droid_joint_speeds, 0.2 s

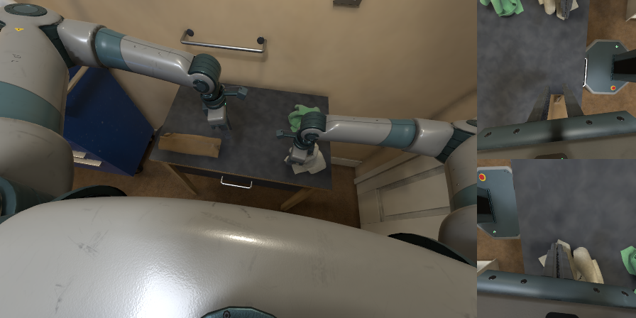R joints 63 39 -99 118 59 -78 4, 447 -163 777, 0 0 -100, 98 -18 0, 3. L joints 84 38 -104 126 74 -69 11, 470 101 912, 3 -17 -98, -99 -17 0, 30. Torso joints 769. Base. Camera 115 9 1471, 41 6 -91, 15 -99 0

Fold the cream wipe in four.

[0.18, 0.05, 0.11, 0.19, 0.22, -0.17, 0.04, 0.97, -0.05, 0.24, 0.08, -0.04, 0.09, 0.28, -0.35, 0.76, 0.000, 0.000, 0.000, 0.00]
